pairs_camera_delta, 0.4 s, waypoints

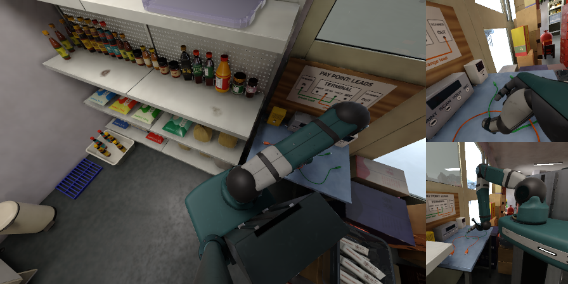R 537 59 861, 29 -40 87, 94 30 -18, 28, tips 15 17 124, 15 76 125, 6 43 74. Base. Camera 867, 0 -51 -86

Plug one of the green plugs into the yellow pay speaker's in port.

position x=+149 y=+6 z=+34 rotation rx=-0.1 ry=+2.5 rz=+4.3 grip=-1 index index_x=+0 index_y=+0 index_z=+0 middle middle_x=+0 middle_y=+0 middle_z=+0 | base forward=+0 left=+0 turn_left=+0.0
